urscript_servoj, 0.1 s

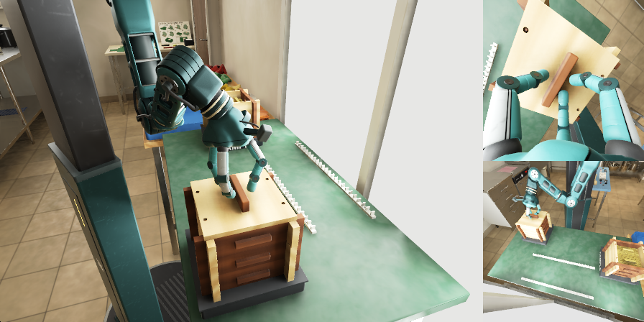R joints 103 14 118 37 -105 117, 42 -408 223, -11 -21 -97, -90 44 0, 34, tips 0 -36 152, 18 10 149, -17 10 149. Torso joints 826. Base. Camera -263 -769 562, 58 64 -50, 73 -68 -2
servoj([1.8002, 0.2501, 2.0540, 0.6474, -1.8327, 2.0367])
rq_move(196)
set_thumb([0.000, -0.036, 0.152])
set_index([0.018, 0.010, 0.149])
set_middle([-0.017, 0.010, 0.149])
set_torso([0.826])
set_base([0.000, 0.000, 0.0000])

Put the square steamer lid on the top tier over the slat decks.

rq_move(211)
set_thumb([0.000, -0.028, 0.153])
set_index([0.015, 0.008, 0.151])
set_middle([-0.014, 0.008, 0.151])
